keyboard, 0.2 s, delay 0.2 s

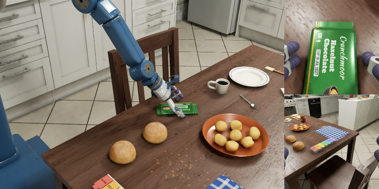R -532 474 559, 99 15 -4, -4 -4 -100, 126, tips 0 -75 146, 12 74 147, -12 74 147. L 150 775 1071, 66 75 9, 5 9 -100, 92, tips 0 54 145, 12 -55 147, -12 -55 147. Camera 795, 0 56 83, 100 0 0

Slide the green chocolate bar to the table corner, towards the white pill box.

L> x17 thumb 0 -15 0 index 0 11 0 middle 0 11 0
